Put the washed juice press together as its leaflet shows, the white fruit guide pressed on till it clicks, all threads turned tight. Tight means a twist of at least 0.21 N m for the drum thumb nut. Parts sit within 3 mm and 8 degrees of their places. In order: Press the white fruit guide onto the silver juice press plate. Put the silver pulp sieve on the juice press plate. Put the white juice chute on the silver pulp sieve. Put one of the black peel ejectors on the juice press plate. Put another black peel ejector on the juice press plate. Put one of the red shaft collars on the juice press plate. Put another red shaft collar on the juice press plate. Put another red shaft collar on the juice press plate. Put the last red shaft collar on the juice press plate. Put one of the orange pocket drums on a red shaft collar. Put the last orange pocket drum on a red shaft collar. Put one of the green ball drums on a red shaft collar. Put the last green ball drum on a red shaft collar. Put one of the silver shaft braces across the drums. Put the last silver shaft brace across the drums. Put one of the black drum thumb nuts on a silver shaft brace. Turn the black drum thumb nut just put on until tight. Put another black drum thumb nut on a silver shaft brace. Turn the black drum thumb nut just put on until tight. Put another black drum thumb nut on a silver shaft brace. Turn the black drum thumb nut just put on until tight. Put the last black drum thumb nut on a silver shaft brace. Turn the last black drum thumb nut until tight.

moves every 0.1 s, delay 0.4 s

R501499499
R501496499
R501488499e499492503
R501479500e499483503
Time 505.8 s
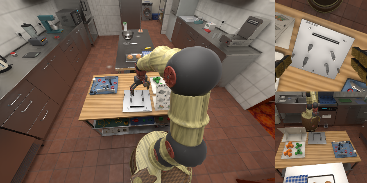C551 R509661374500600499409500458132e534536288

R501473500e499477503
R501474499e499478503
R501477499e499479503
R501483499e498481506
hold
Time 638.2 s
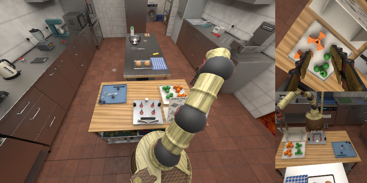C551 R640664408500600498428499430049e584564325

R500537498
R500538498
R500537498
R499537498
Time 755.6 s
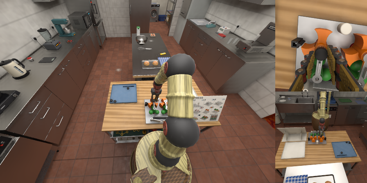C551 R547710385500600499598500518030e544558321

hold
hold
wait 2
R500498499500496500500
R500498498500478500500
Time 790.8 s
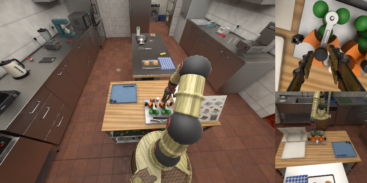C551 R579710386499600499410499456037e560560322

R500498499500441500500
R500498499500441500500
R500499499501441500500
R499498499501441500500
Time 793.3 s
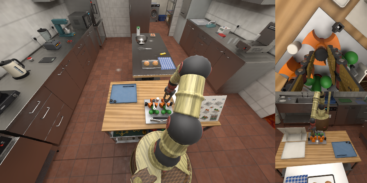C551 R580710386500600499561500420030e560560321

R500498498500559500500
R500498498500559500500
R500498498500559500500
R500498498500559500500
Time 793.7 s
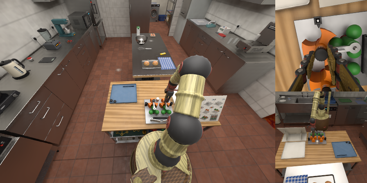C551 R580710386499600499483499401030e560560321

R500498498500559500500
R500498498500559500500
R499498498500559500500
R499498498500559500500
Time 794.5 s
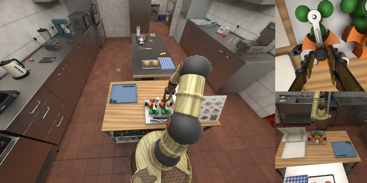C551 R580710386500600500403500523030e560560321

R499498498500559500500
R499498498500559500500
R499498499500559500500
R499498499500559500500
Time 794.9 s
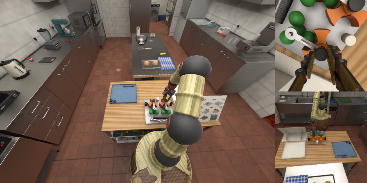C551 R579710386500600499451501587030e559560321

R499498499500559500500
R499498499500559500500
R500498499500559500500
R500498499500559500500
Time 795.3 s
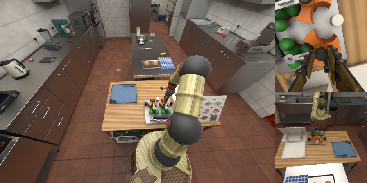C551 R579710386500600499530501595030e559560322

R500498499500559500500
R500498499500546500500
R500498499500525500500
hold
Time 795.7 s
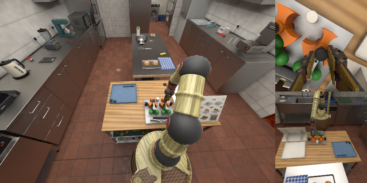C551 R579710386500600499590501543030e560560322

hold
hold
R500498499501500499510
R500498499501500499507
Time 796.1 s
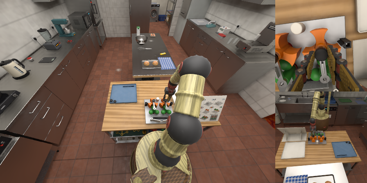C551 R580710386499600499600500492030e560560322

hold
hold
hold
hold
R499498498500487500500
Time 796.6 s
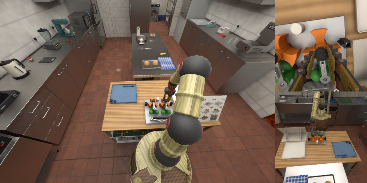C551 R580710386500600500600500492030e560560322

R499498498500466500500
R499498498499449500500
R500498498499442500500
R500498499500441500500
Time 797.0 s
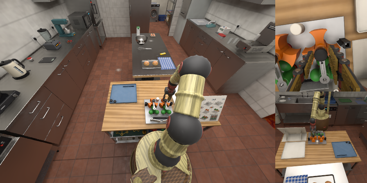C551 R580710386500600500600500493037e559560322

R500498499500441500500
R499498499500441500500
R499498499500441500500
R500498499500441500500
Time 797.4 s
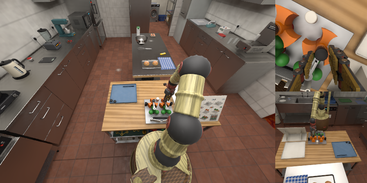C551 R580710386500600499581501558037e559560322

R500498498500441500500
R500498498500441500500
R499498498500441500500
R499498499500441500500
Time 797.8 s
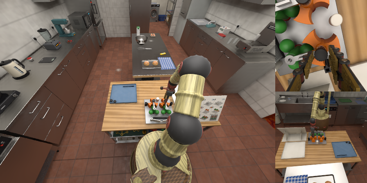C551 R579710386500600499513501599037e559560322

R499498499500441500500
R500498499500441500500
R500498499500442500500
R500498499500442500500
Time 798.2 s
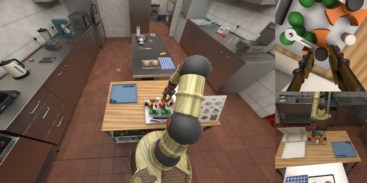C551 R579710386500600500436500577037e559560321

R500498498500441500500
R500498498500441500500
R499498499500441499500
R499498499500441499500
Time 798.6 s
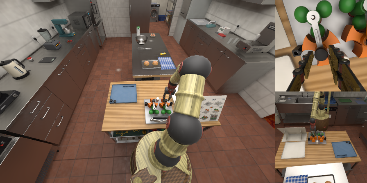C551 R579710386500600500400500507037e560560321

R499499499500441500500
R500499498500441500500
R500498499500441500500
R500498499500441500500
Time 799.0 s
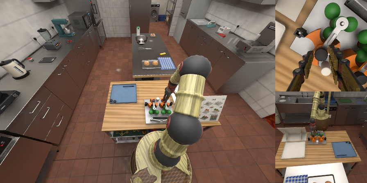C551 R579710386500600499427499431037e560560322

R499498499500442500500
R499499498500442500500
R499498498500441500500
R500498498500453500500
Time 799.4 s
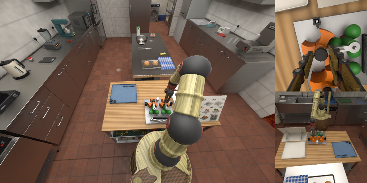C551 R580710386500600499501499400037e560560322

R500498499500475500500
hold
hold
hold
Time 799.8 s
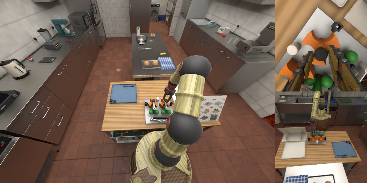C551 R579710386500600499573499432037e559560322

R499498498501500500463
hold
hold
R500498499
hold
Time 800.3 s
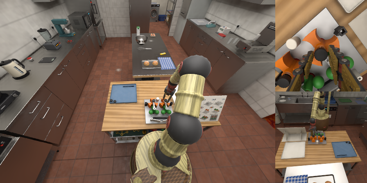C551 R580710386500600499581499441037e560560322

hold
hold
hold
R500498499500512500500
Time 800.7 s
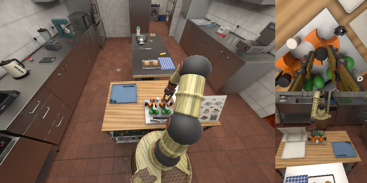C551 R579710386500600500581500441031e560560321

R500498499500534500500
R500498499500552500500
R500498499500559500500
R500498499500559500500
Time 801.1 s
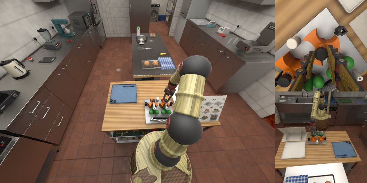C551 R580710386500600500581500441030e560560321

R500498498500559500500
R500498498500559500500
R500498498500560500500
R500498498500559500500
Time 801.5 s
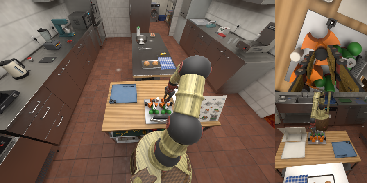C551 R579710386500600499534500406030e560560321

R500498498500559500500
R500498498500559500500
R500498497500560500500
R500498497500559500500
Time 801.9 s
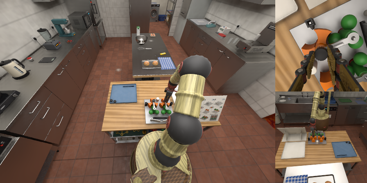C551 R579710386500600499454499411030e560560321

R500498497500559500500
R499498497500559500500
R499498498500560500500
R499498498500559500500
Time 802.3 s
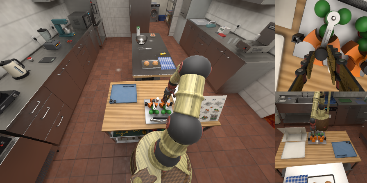C551 R580710386500600499404500473030e560560321

R499498498500559500500
R499498498500559500500
R499498498500559500500
R499498498500559500500
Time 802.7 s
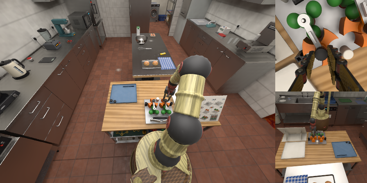C551 R580710386500600500414500551030e559560321

R499498498500559500500
R499498499500559500500
R499498499500559500500
R499498499501559500500
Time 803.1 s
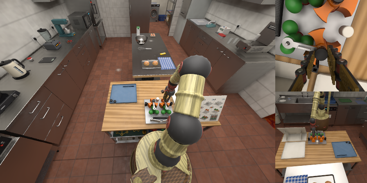C551 R579710386500600499479501598030e559560322

R499498499501559500500
R499498499500559500500
R499498499500559500500
R500498499500547500500
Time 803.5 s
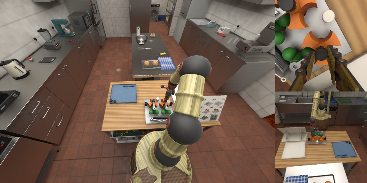C551 R579710386500600499557501582030e559560322

R500498499501525500500
hold
hold
R500498499500500500510
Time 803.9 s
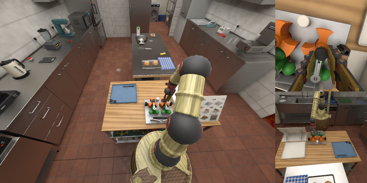C551 R579710386500600499599501514030e560560322

R500498499500500500507
hold
hold
hold
hold
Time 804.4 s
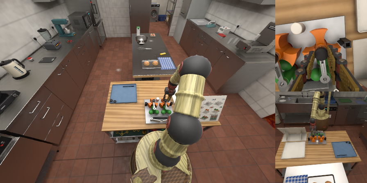C551 R580710386499600499600501492030e560560322

R499499498500496499500
R499499499500477499500
R499498499500456500500
R500497499500444500500
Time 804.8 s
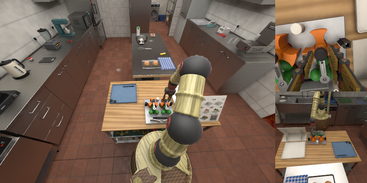C551 R580710386499600499600501492037e560560322

R500498498500442500500
R499498498500441500500
R499498498500441500500
R500498499500441500500
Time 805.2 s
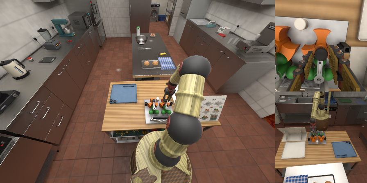C551 R579710386500600499598500522037e560560322

R500498499500441500500
R500498499500441500500
R499498499500441500500
R499498498500441500500
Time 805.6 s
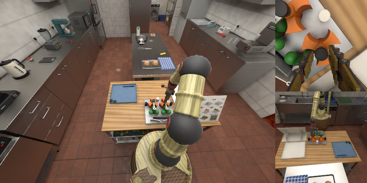C551 R579710386500600499551500586037e559560321

R499498498500442500500
R500498499500442500500
R500498499500441500500
R500498499500441500500
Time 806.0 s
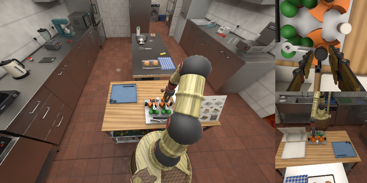C551 R579710386500600500472500596037e560560321

R500498498500441500500
R500498499500441499500
R499498499500441499500
R499499499500441500500
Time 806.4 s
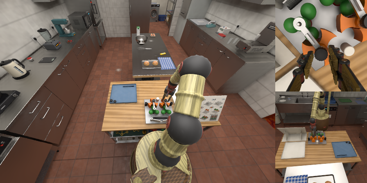C551 R579710386499600499411500546037e560560322

R499499498500441500500
R500498498500441500500
R500498499500441500500
R500498499500442500500
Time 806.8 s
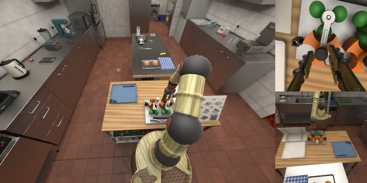C551 R579710386500600499406500466037e559560322

R499499499500442500500
R499498499500441500500
R499498498500441500500
R500498498501441500500
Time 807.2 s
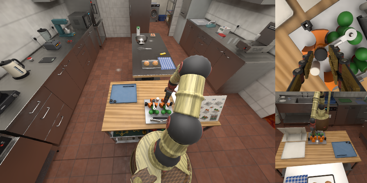C551 R580710386500600499461499408037e560560322

R500498498500445500500
R500498499500464500500
R499498499500485500500
hold
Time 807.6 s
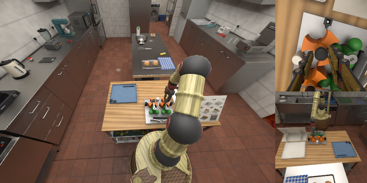C551 R579710386500600499540499408037e560560322

hold
R500498499
R500498499500500500463
hold
